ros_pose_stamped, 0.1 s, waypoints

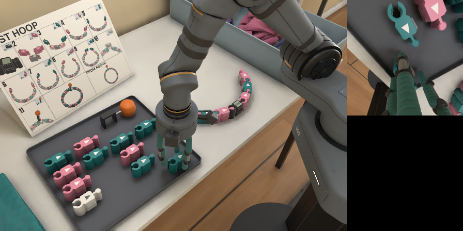R 450 -54 40, -2 -1 -100, 75 -66 0, 53. Base. Camera 493 463 766, -4 -68 -73, -100 3 3
pose: {position: {x: 0.4499, y: -0.0545, z: 0.0396}, orientation: {x: 0.912, y: 0.410, z: -0.009, w: 0.002}}
gripper: {position: 0.0525}
base: {forward: 0.0000, left: 0.0000, turn_left: 0.000}

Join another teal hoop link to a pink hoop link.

pose: {position: {x: 0.4500, y: -0.0542, z: 0.0355}, orientation: {x: 0.912, y: 0.410, z: -0.002, w: 0.000}}
gripper: {position: 0.0305}
base: {forward: -0.0002, left: -0.0002, turn_left: 0.000}
